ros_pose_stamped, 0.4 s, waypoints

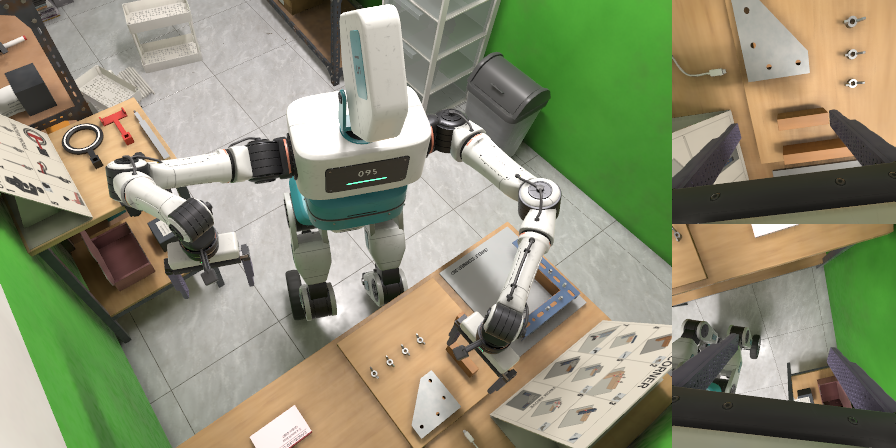R 350 -380 296, 0 0 -100, 0 -100 0, 128. L 580 157 106, -1 0 -100, -92 -39 1, 128. Base. Camera 880 -246 1312, -52 12 -84, 22 98 1
right_pose: {position: {x: 0.3496, y: -0.3804, z: 0.2959}, orientation: {x: 1.000, y: 0.000, z: 0.000, w: 0.001}}
right_gripper: {position: 0.1280}
left_pose: {position: {x: 0.5802, y: 0.1574, z: 0.1061}, orientation: {x: 0.835, y: -0.551, z: -0.002, w: 0.003}}
left_gripper: {position: 0.1275}
base: {forward: 0.0000, left: 0.0000, turn_left: 0.000}

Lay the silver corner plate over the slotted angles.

right_pose: {position: {x: 0.3492, y: -0.3805, z: 0.2955}, orientation: {x: 1.000, y: 0.000, z: 0.000, w: 0.000}}
left_pose: {position: {x: 0.6083, y: 0.0889, z: 0.0890}, orientation: {x: 0.834, y: -0.552, z: 0.001, w: -0.002}}
